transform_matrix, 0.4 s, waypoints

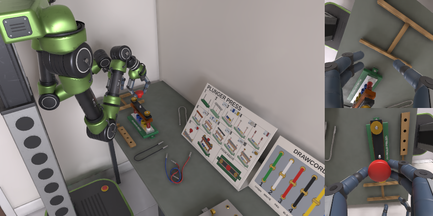R 406 -12 994, 0 -1 -100, -100 1 0, 33, tips 0 -26 145, 12 24 146, -12 25 146. L 364 210 911, 0 0 -100, 91 41 0, 54, tips 0 36 145, 12 -36 146, -12 -36 146. Base. Camera -43 -1072 1679, 39 72 -57, 87 -50 -4
right matrix: -0.008 -1.000 0.000 0.406 -1.000 0.008 -0.006 -0.012 0.006 0.000 -1.000 0.994; gripper: 0.033; thumb: 0.000 -0.026 0.145; index: 0.012 0.024 0.146; middle: -0.012 0.025 0.146
left matrix: -0.407 0.913 0.001 0.364 0.913 0.407 0.002 0.210 0.001 0.001 -1.000 0.911; gripper: 0.054; thumb: 0.000 0.036 0.145; index: 0.012 -0.036 0.146; middle: -0.012 -0.036 0.146
base: 0.000 0.000 0.000

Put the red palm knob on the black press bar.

right matrix: -0.002 -1.000 -0.002 0.406 -1.000 0.002 0.001 -0.010 -0.001 0.002 -1.000 0.986; gripper: 0.018; thumb: 0.000 -0.012 0.141; index: 0.012 0.012 0.142; middle: -0.012 0.014 0.143
left matrix: -0.407 0.913 0.001 0.364 0.913 0.407 0.002 0.209 0.002 0.002 -1.000 0.911; index: 0.012 -0.036 0.147
